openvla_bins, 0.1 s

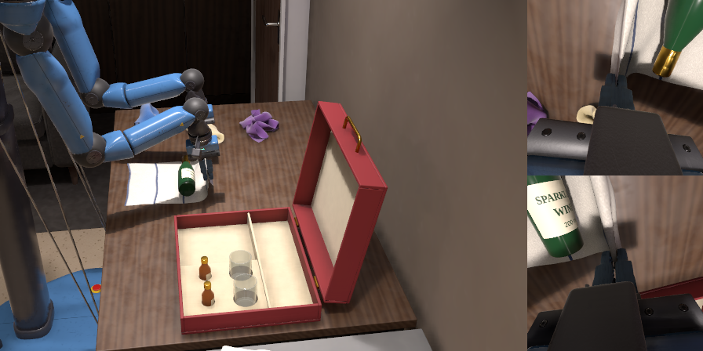R -171 -2 2049, 11 83 55, 99 -16 4, 8. L -198 -114 2224, 12 83 54, -99 17 -3, 2. Base. Camera 1172, 1 -85 -53

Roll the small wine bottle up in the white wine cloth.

123 125 126 127 132 121 17 122 126 126 130 133 121 0 128 128 128
